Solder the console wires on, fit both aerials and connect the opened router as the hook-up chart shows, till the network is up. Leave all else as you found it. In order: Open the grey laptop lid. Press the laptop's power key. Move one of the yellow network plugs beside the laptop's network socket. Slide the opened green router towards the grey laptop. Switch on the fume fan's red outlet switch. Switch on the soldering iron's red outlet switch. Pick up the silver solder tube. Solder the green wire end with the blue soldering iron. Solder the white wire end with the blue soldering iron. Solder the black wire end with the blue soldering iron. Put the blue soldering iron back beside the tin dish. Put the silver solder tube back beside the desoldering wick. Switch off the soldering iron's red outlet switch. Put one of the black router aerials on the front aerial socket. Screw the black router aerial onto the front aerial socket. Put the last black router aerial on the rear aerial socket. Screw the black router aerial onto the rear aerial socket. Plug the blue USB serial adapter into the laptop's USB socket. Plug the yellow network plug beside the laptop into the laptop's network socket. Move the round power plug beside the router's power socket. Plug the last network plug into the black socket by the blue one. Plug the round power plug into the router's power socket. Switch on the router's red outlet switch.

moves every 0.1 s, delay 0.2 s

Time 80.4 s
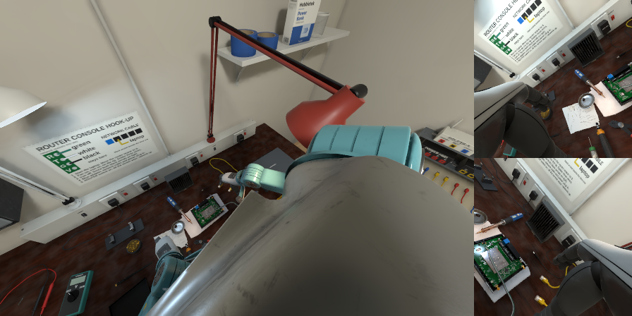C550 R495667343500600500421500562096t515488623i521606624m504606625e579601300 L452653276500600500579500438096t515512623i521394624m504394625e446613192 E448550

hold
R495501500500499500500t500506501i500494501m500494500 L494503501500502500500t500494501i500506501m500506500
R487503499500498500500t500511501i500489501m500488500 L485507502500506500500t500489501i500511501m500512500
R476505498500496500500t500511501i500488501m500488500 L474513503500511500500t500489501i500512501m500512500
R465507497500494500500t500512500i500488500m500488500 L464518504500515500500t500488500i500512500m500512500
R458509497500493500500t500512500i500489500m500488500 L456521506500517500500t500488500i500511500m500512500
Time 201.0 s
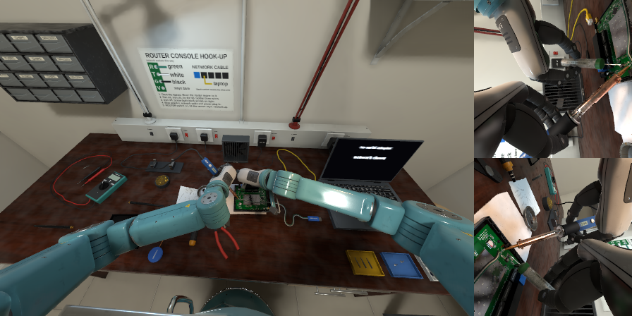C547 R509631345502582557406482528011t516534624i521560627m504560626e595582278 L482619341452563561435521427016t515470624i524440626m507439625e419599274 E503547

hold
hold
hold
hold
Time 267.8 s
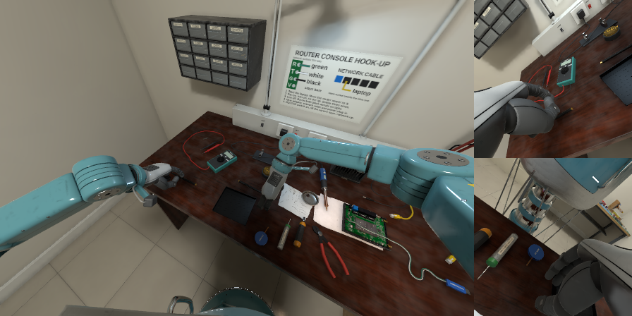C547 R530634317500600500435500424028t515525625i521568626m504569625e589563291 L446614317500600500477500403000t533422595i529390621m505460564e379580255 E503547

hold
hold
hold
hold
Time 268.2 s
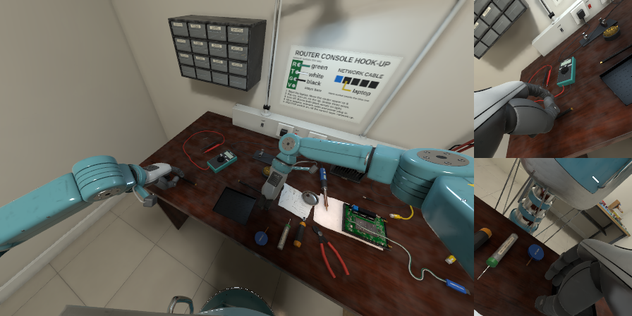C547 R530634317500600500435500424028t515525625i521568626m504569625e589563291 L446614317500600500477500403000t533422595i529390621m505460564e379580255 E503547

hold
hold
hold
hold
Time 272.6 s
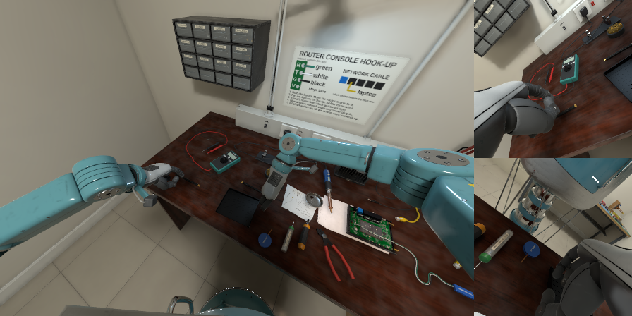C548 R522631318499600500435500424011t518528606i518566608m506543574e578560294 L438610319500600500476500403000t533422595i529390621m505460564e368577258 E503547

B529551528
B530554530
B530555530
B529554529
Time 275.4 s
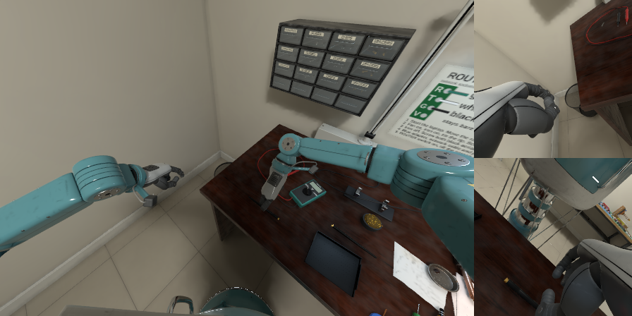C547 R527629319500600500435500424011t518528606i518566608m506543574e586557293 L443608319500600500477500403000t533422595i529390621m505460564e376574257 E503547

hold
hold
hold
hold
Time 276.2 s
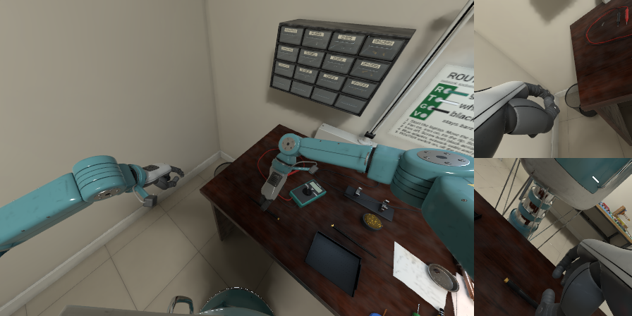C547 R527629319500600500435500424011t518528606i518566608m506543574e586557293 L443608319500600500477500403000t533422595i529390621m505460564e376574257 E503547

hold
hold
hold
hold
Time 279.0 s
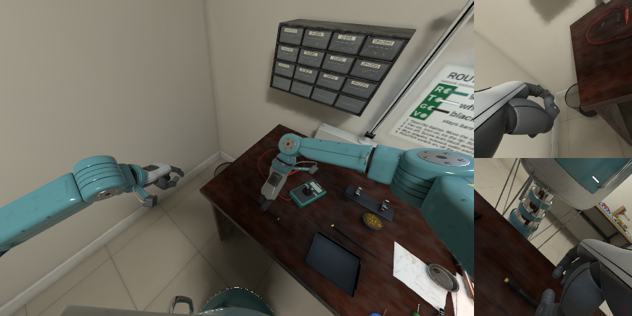C547 R527629319500600500435500424011t518528606i518566608m506543574e586557293 L443608319500600500477500403000t533422595i529390621m505460564e376574257 E503547

R499520502
R499520502500501500500
R499522501
R498521502
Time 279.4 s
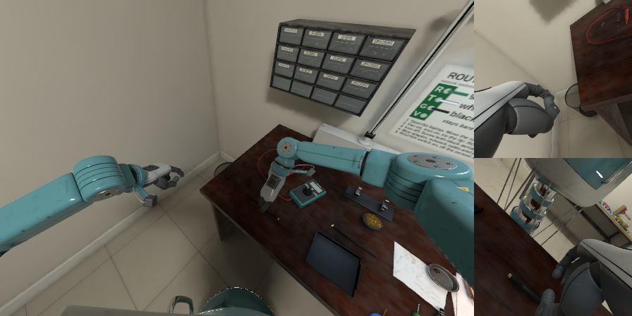C547 R526636319500600500435500424011t518528606i518566608m506543574e583562293 L443608319500600500477500403000t533422595i529390621m505460564e376574257 E503547

R498520502
R499518502
R500514501
R500510500
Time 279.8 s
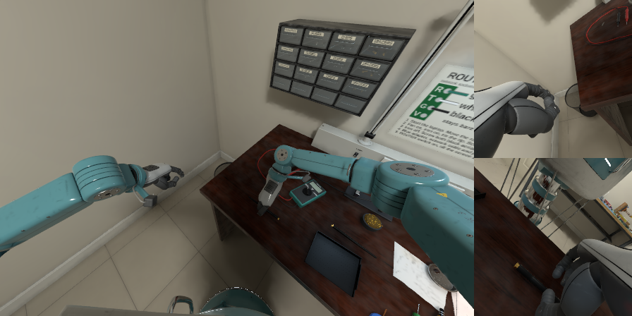C547 R526644320500600499435499424011t518528606i518566608m506543574e579567292 L443608319500600500477500403000t533422595i529390621m505460564e376574257 E503547

R499505500
hold
hold
hold
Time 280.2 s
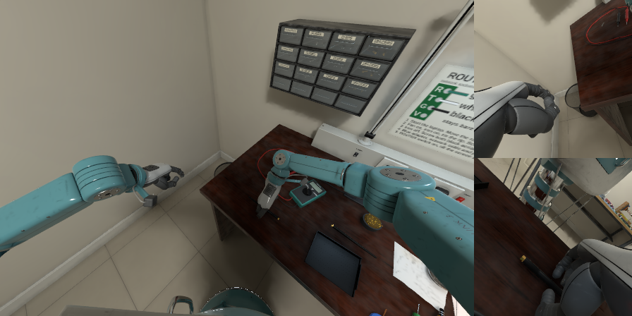C547 R526648320500600500435500424011t518528606i518566607m506543574e577569292 L443608319500600500477500403000t533422595i529390621m505460564e376574257 E503547

hold
hold
R501501501500501500500t500503500i500498501
Rt500505500i500496500
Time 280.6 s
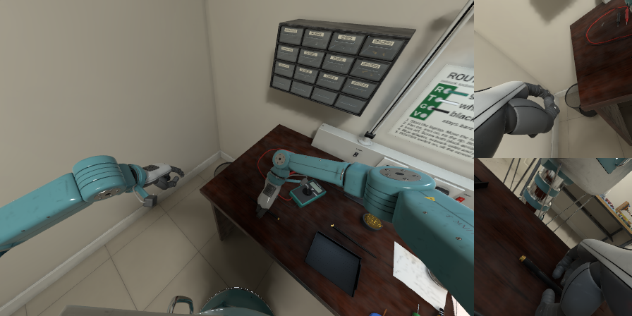C547 R526648320500600500435500424011t518528606i518566607m506543574e577569292 L443608319500600500477500403000t533422595i529390621m505460564e376574257 E503547

R500501500
Ri500495500
hold
Rt500501500i500496500
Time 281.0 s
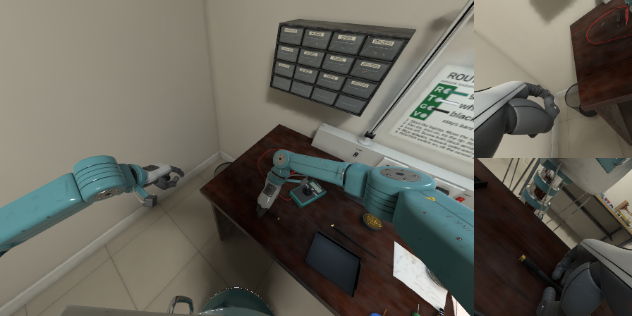C547 R526648321500600500434500425005t518532606i518563607m506543574e578569292 L443608319500600500477500403000t533422595i529390621m505460564e376574257 E503547

Rt500501500i500496500
Rt500502500i500496500
Rt500503500i500496501
Rt500503500i500496501
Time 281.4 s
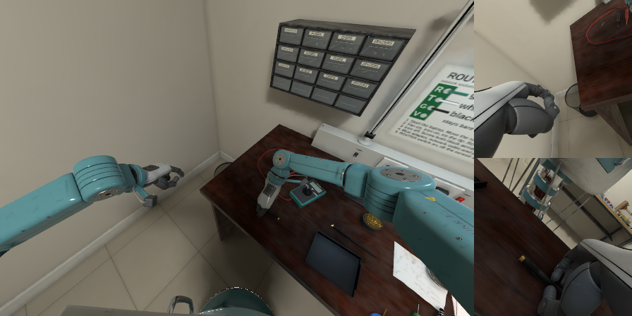C547 R526648320500600500434499425002t518534606i518559607m506543574e578569292 L443608319500600500477500403000t533422595i529390621m505460564e377574257 E503547

Rt500503500i500496500
Rt500498500i500499500
Rt500500499i500498499m500500499
Rt501502498i501498498m500500497
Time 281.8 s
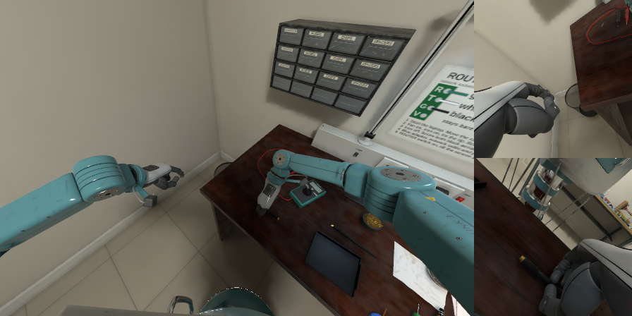C547 R525648320500600500434499425000t518536607i519556608m506543574e578569292 L443608319500600500477500403000t533422595i529390621m505460564e377574257 E503547

R501500500 L502500500500501500500
R501496500t500503499i500497499m500500497e502494502 L510502502501506499500
R500490500m500500497 L521505505501512499500
R499483500m500500497 L533509508502519498500
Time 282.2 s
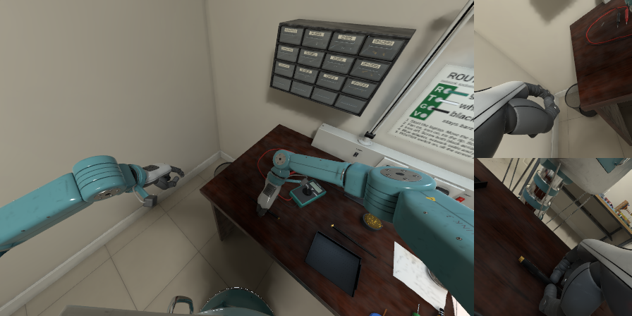C547 R526648320500600500434500425000t518536606i519555607m506543571e578568292 L444608319500600500476500403000t533422595i529390621m505460564e377575258 E503547

R500477500500500500500t500503499m500500497 L543511510503524498500
R502472501500504500500m500500497 L549512512503528497500
R504472500500509500500m500500497 L552512512503530497500
R506480500500516500500 L552512512504530496500
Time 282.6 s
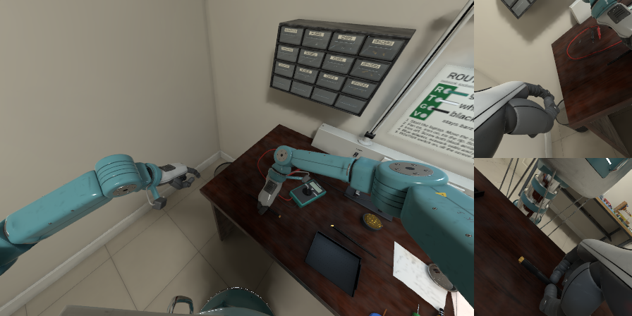C547 R526640320500600500434500425000t518536606i519555608m506544568e583563293 L459612323503600502449504414000t533422595i529390621m505460564e386582265 E503547

R509489499499522500500e528491490 L552512512504530496500
R510495500499526501500i501497499m500501499e529492487 L549512512503528497500
R511497500499527501500 L545511511503525497500
R511498499499528501500 L535509509502520497500
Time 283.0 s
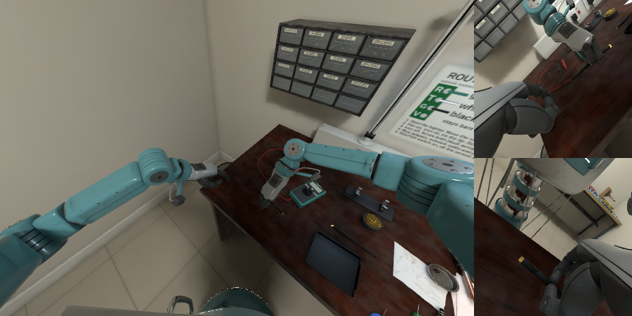C547 R529632320500600500417500445000t518536606i519555608m506544565e594558289 L481617328509599504417510445000t533422595i529390621m505460564e399585277 E503547

R511499499500528500500 L524506506502514498500
R511499499500528500500 L512502503501507499500
R511498499500528500500e523489484
R511498499500528500500e520487486
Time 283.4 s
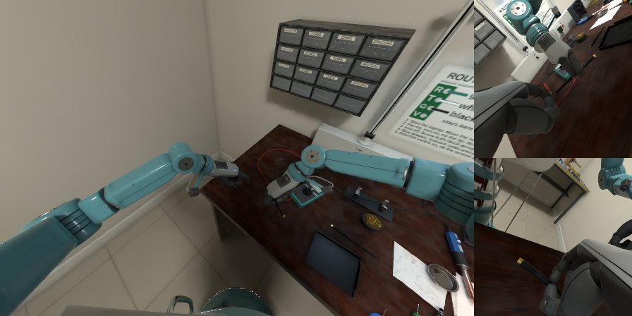C547 R533632320500600500402500483000t518536606i519555608m506544565e605557282 L495621332513599504406514468000t533422595i529390621m505460564e408586283 E503547

R511498500500528501500e518486487
R512498500500528501500
R512498499499528500500
R510498498499528500500
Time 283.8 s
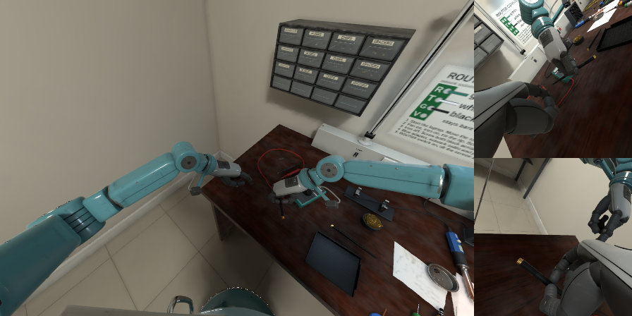C547 R538631320499600500403499524000t517536606i519555608m506544565e613551276 L495621332513599504406514469000t533422595i529390621m505460564e408586283 E503547

R510498498499528501500
R510498499500528501500
R511498500500529500500
R511498501500529500500
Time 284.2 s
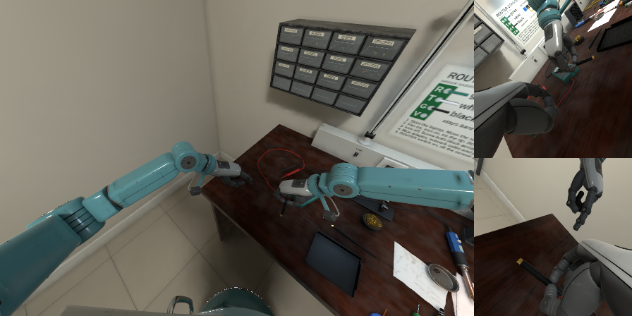C547 R543630319498600499420499560000t517536606i519555608m506544565e618551270 L495621332513599504406514469000t533422595i529390621m505460564e408586283 E503547

R512498501500529500500
R512498500500528500500
R511498500500528500500
R510498500500528500500
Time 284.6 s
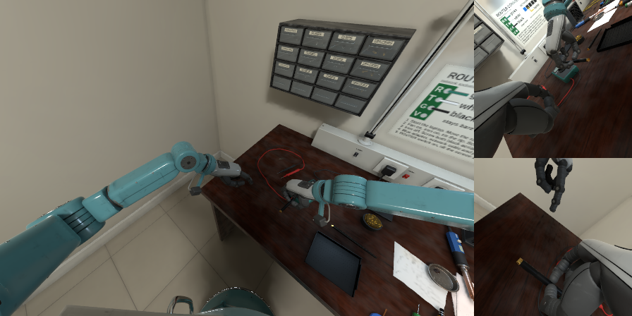C547 R547629319498600500451499587000t517536606i519555608m506544565e621557264 L495621332513599504406514469000t533422595i529390621m505460564e408586283 E503547

R510498500500528500500
R509498500500524500500e496506503
R507498499500518500500t501503499i500496498e496503504
R504499500500510500500
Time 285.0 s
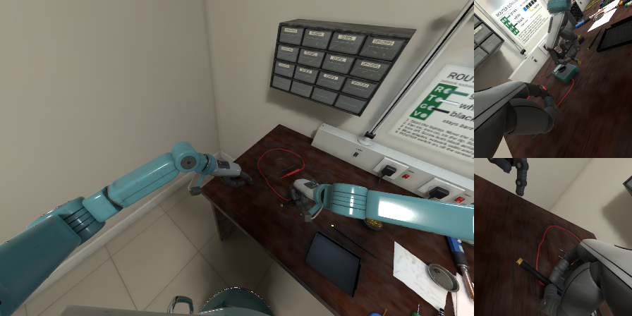C547 R552628319498600500490500599000t517536606i519555608m506544565e620561263 L495621332513599504406514469000t533422595i529390621m505460564e408586283 E503547

R501500500
hold
hold
hold
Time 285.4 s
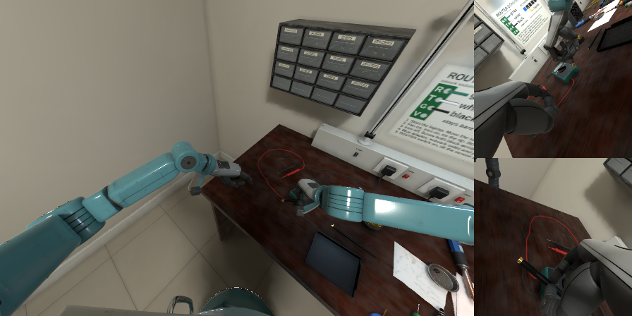C547 R553628319497600501502499600000t518536606i519554608m506544565e619562264 L495621332513599504406514469000t533422595i529390621m505460564e408586283 E503547

hold
hold
hold
hold
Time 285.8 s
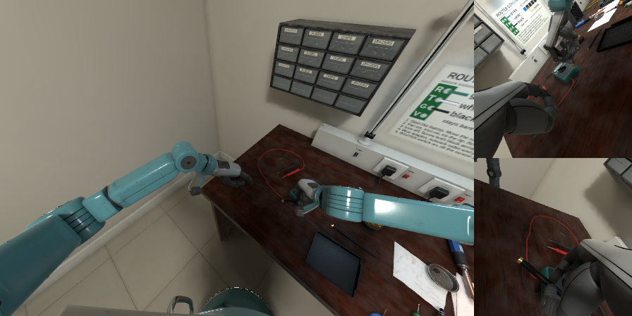C547 R553628319498600500502500600000t518536606i519554608m506544565e619562264 L495621332513599504406514469000t533422595i529390621m505460564e408586283 E503547

hold
hold
hold
hold
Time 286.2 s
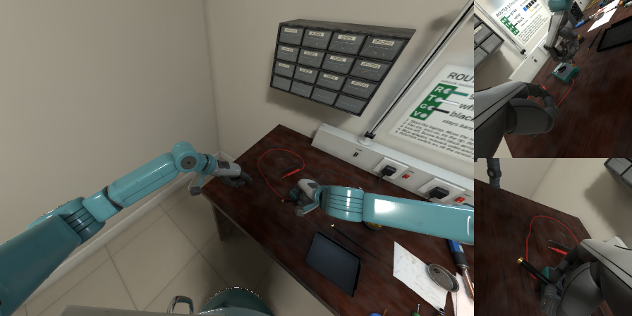C547 R553628319498600501502500600000t518536606i519554608m506544565e619562264 L495621332513599504406514469000t533422595i529390621m505460564e408586283 E503547

hold
hold
hold
hold
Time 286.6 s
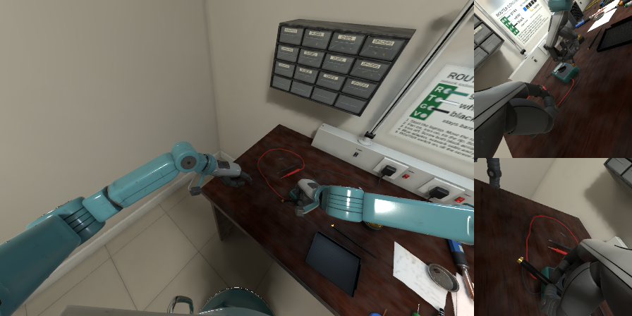C547 R553628319498600501502500600000t518536606i519554608m506544565e619562264 L495621332513599504406514469000t533422595i529390621m505460564e408586283 E503547

hold
hold
hold
hold
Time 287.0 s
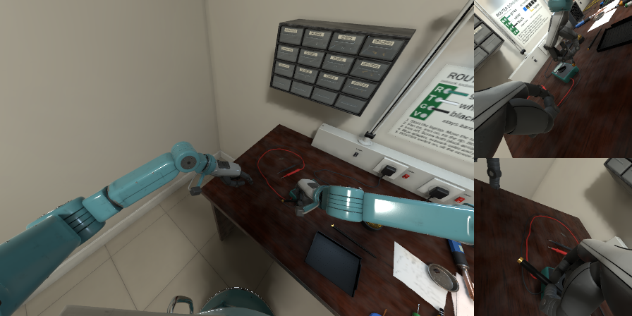C547 R553628319498600500502500600000t518536606i519554608m506544565e619562264 L495621332513599504406514469000t533422595i529390621m505460564e408586283 E503547

hold
hold
hold
hold
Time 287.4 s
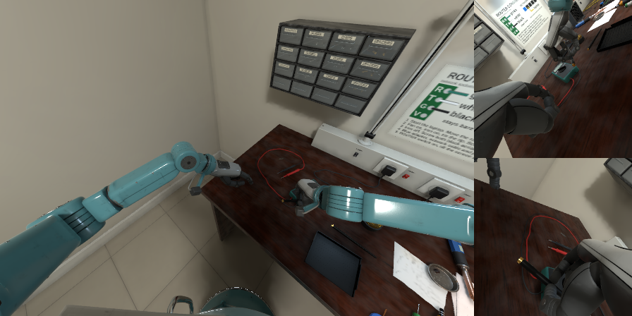C547 R553628319498600500502500600000t518536606i519554608m506544565e619562264 L495621332513599504406514469000t533422595i529390621m505460564e408586283 E503547

hold
hold
hold
hold
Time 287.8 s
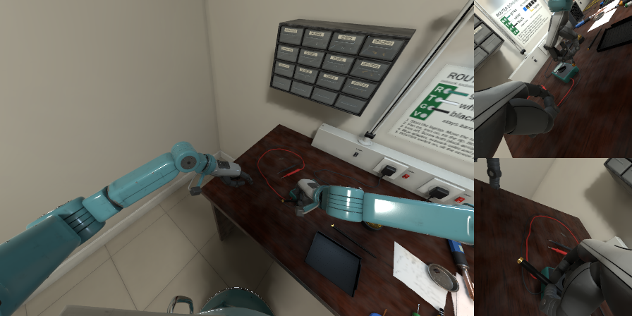C547 R553628319498600500502500600000t518536606i519554608m506544565e619562264 L495621332513599504406514469000t533422595i529390621m505460564e408586283 E503547

hold
B500499499
B499494495
B497486489
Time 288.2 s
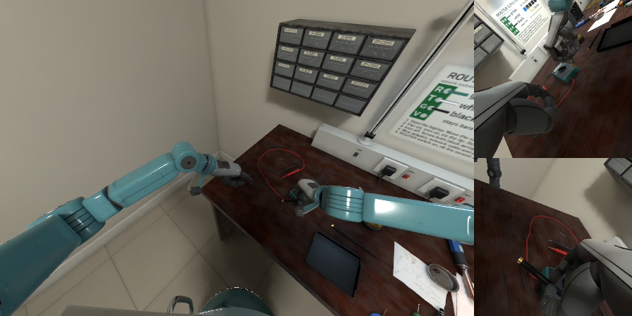C547 R553628319498600500502500600000t518536606i519554608m506544565e619562264 L495621332513599504406514469000t533422595i529390621m505460564e408586283 E503547

B495478483
L502500499 B493470476
B492462470
B490455464
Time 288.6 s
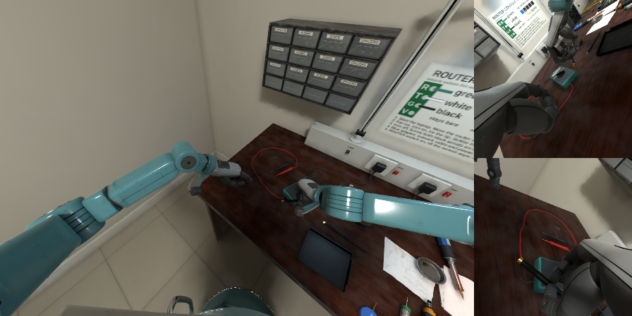C547 R563626317498600501504500600000t518536606i519554608m506544565e630560258 L505619331513599504405514471000t533422595i529390621m505460564e420584284 E503547

B489449459
B487444455
B486441452
B485438450
